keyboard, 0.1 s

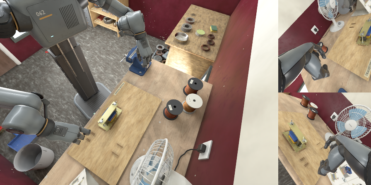R -242 605 130, 1 100 0, 99 -1 -16, 28, tips 18 16 108, 27 77 110, 6 44 75, -13 41 66. L 44 559 530, 0 100 0, -52 0 86, 9, tips 17 -28 108, 26 -65 109, 6 -43 74, -13 -40 67. Camera 790, 4 86 51, 100 -5 0

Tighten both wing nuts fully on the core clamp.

R> d10 f6 w12 e1 x15 thumb 0 2 0 index 0 -2 0
